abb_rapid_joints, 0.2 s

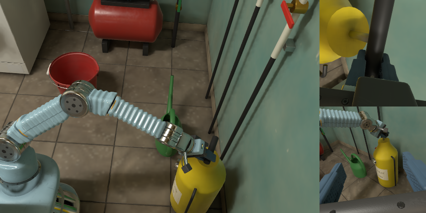R joints -11 -35 -12 140 63 37 81, 365 -152 731, 67 71 -19, 73 -68 1, 94. L joints -5 44 3 69 -52 28 111, 793 189 538, 74 2 -68, 66 -26 71, 25. Torso joints 107. Camera 554 -330 1509, 4 61 -79, 100 3 7
T_ROB_R: MoveAbsJ [-11.4,-34.7,-11.6,140.2,62.5,36.9,81.1], vmax, fine, tool0;
T_ROB_R: g_MoveTo 94.0;
T_ROB_L: MoveAbsJ [-4.7,44.4,3.5,68.8,-51.6,27.8,111.2], vmax, fine, tool0;
T_ROB_L: g_MoveTo 25.2;
Set_torso [107.3];

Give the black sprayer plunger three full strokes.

T_ROB_R: MoveAbsJ [-11.4,-34.8,-11.6,140.2,62.5,36.9,81.1], vmax, fine, tool0;
T_ROB_L: MoveAbsJ [-4.7,42.7,6.8,64.0,-48.2,33.9,105.9], vmax, fine, tool0;
T_ROB_L: g_MoveTo 0.0;
